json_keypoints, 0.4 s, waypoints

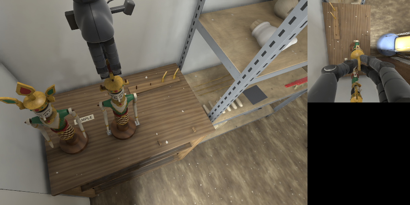R 850 -56 431, -11 -6 -99, -98 15 10, 1, tips 0 -12 176, 15 10 178, -15 12 178. Base. Camera 531 5 801, 41 -29 -87, -44 -89 9
{"arm": {"points": [863.6, -49.3, 550.5, 860.3, -57.8, 430.4, 839.6, -54.8, 432.6], "thumb": [0.0, -12.4, 176.5], "index": [15.2, 10.3, 177.7], "middle": [-15.2, 12.0, 178.1]}, "base": [0.0, 0.0, 0.000]}

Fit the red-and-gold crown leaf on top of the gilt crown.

{"arm": {"points": [863.1, -49.5, 539.6, 859.6, -57.9, 419.5, 839.9, -55.0, 421.5], "thumb": [0.0, -5.0, 173.4], "index": [15.2, 3.3, 174.6], "middle": [-15.2, 6.7, 175.6]}, "base": [0.0, 0.1, 0.000]}
